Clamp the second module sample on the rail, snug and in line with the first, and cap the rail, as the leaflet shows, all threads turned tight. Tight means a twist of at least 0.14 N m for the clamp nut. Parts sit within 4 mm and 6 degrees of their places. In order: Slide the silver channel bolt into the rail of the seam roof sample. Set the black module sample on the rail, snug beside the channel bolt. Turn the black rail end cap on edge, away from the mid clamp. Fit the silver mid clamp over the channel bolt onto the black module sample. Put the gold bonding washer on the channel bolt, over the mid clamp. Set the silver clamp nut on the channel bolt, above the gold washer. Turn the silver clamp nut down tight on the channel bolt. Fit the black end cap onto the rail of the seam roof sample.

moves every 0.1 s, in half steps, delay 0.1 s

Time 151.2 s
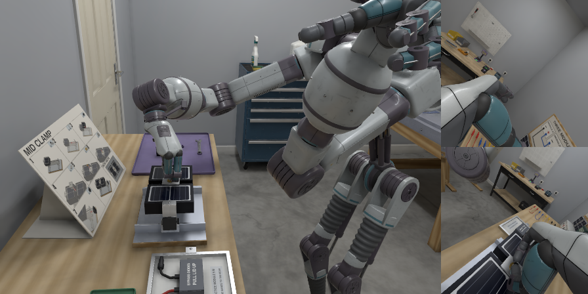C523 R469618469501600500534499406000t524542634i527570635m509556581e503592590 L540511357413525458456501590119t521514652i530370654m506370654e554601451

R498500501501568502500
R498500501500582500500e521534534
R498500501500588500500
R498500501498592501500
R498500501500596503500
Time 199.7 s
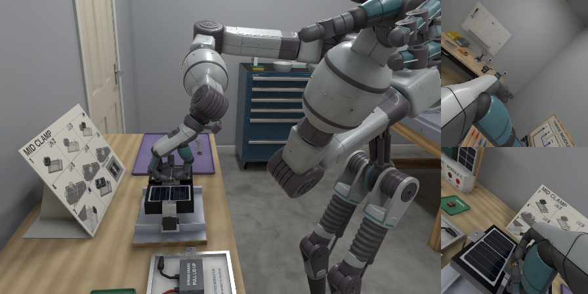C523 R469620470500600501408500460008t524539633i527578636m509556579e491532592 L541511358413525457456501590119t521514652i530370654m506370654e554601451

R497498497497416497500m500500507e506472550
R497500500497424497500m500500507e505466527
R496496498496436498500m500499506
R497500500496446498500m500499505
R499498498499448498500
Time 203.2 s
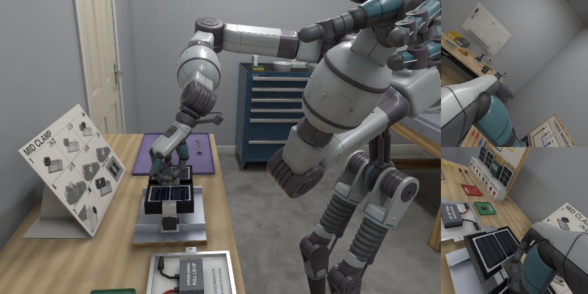C523 R468620470501600499414500448000t524544633i527571636m509555579e491531593 L540511358413525457456501590119t521514652i530370654m506370654e554601451

R504504499503568500500
R503504497503564500500e499506435
R503504497503554500500
R503504497501544502500
R503504497501540502500e502506456
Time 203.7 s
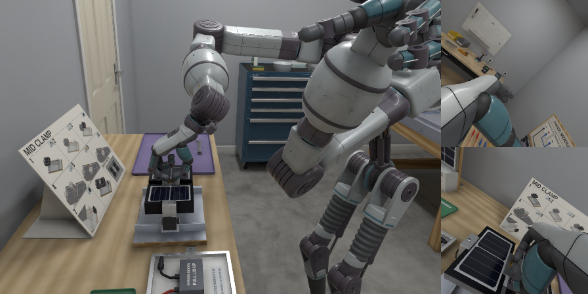C523 R469620470500600499400500500000t524544633i527571636m509555579e491533580 L541511358413525457456501590119t521514652i530370654m506370654e554601451

R503504497502538499500
R503504497502538499500
R504504499503536500500
R504504499503534500500
R503504497500534500500e504508465
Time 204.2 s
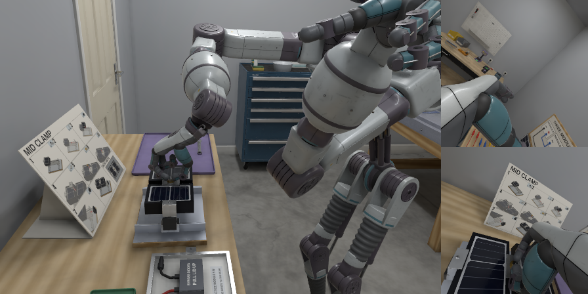C523 R469620470500600499405500532000t522544633i527572636m509555579e492536571 L540511358413525457456501590119t521514652i530370654m506370654e554601451

R504504499500534500500
R503504500502530499500
R502504499502526499500
R503504497501520502500
hold
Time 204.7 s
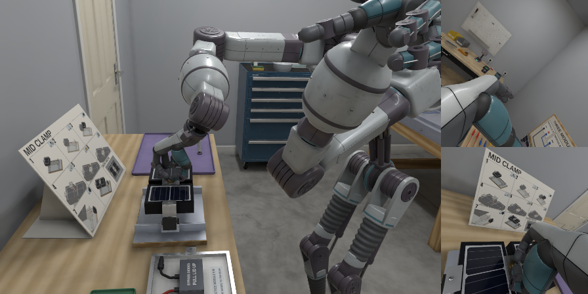C523 R469620470501600499416501555000t521544633i527572636m509555579e492538565 L541511358413525457456501590119t521514652i530370654m506370654e554601451

hold
Rt506519490i504480488
Rt503509496i502490495
Rt500499500i500499500
Ri499501500
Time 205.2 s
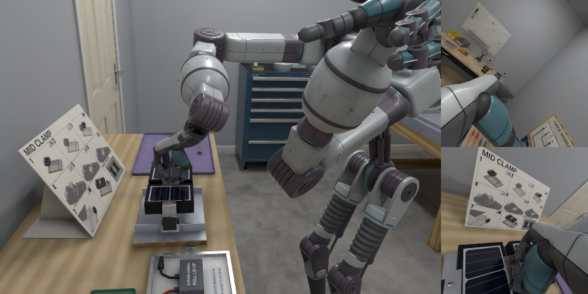C523 R469620470500600499418500557000t521544633i527572636m509555579e493538564 L541511358413525457456501590119t521514652i530370654m506370654e554601451

hold
R502504499t500498500i500502500
Rt500497500i500502500
Rt500495500i499506500m500500502
Rt502497500i499506500m500499507
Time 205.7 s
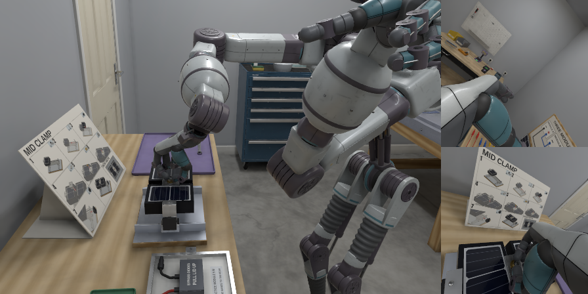C523 R469620470500600499418500557003t520541633i527574636m509555579e493538564 L541511358413525457456501590119t521514652i530370654m506370654e554601451

Rt503499500i499505499m500500507
Ri500501499m500500507
Ri500499500m500500507
Rt501500500i500498500m500499506
hold
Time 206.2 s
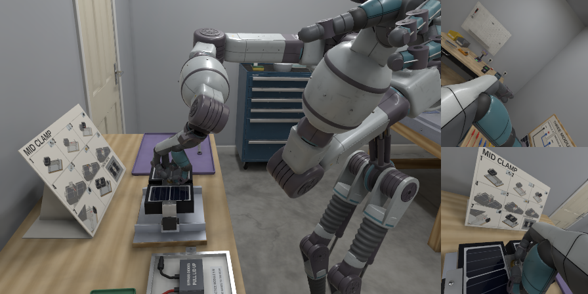C523 R469621470500600499418500557007t523539633i526579635m509555590e493538564 L540511358413525457456501590119t521514652i530370654m506370654e554601451

Rm500500502
hold
R500500500500496500500
R500498503500490500500
R500498503500480500500
R498500501499470498500e497484527
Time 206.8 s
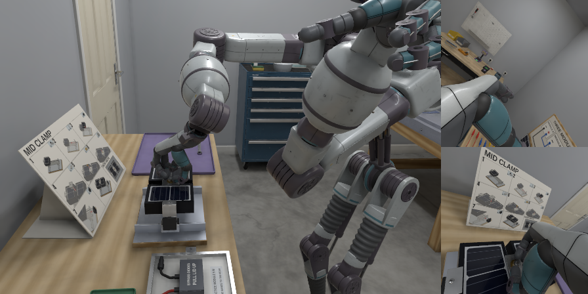C523 R469620470500600500415500553006t524539633i526578635m509554592e492537566 L540511358413525457456501590119t521514652i530370654m506370654e554601451

R498502501499456498500
R498500501500444500500
R500500503500444500500e494486555
R498498501497452500500
R498500501497470500500
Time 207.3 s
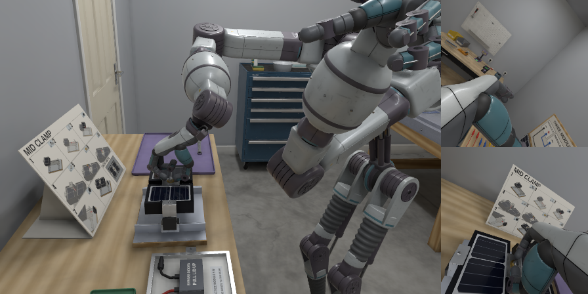C523 R469620470500600500401500513006t524539633i526578635m509554592e491533578 L540511358413525457456501590119t521514652i530370654m506370654e554601451

R500502500
hold
R502502499500500500500
hold
Rt500503500i500496500
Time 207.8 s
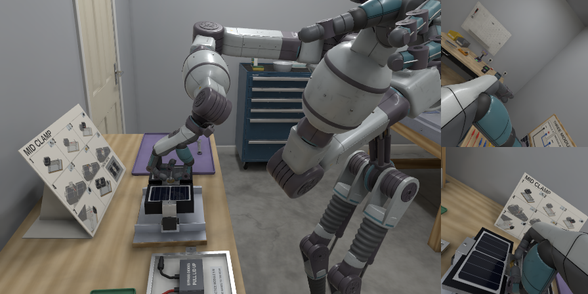C523 R469620470500600499400500504006t524539633i526578635m509554592e491533579 L541511357413525457456501590119t521514652i530370654m506370654e554601451

Rt500504500i500495500
Rt500504500
Rt500503500i500495500
Rt500503500i500495500
Rt500503500i500500499
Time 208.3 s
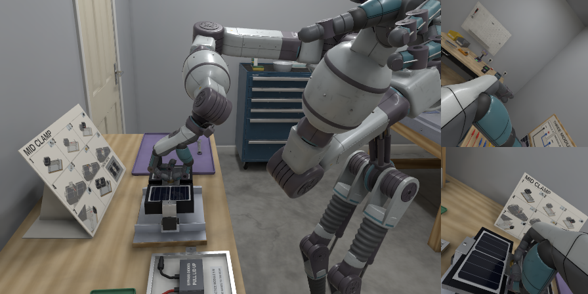C523 R469620470500600499400500504000t524543633i527572636m509554592e491533580 L540511358413525457456501590119t521514652i530370654m506370654e554601451

R500500500t501502499i501496498
Rt501502498m500500498
R500502500500506500500
R502502499500512500500t501503498i501495498m500500497
R502502499500522500500e502500475
R503502500500532500500t501504499i501494498m500500498
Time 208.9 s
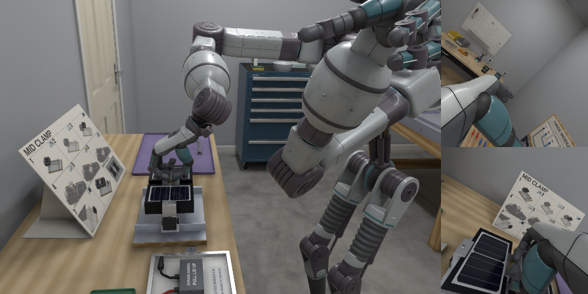C523 R469620470500600499401500513000t524544633i527571635m509554590e491534577 L540511358413525457456501590119t521514652i530370654m506370654e554601451

R502502499502542499500t501505498m500500498
R502504499502546499500
R502504499502542499500t501506497i501493496m500500498e505512456
R502504499501536502500
R502504499501530502500t502508497i501491495
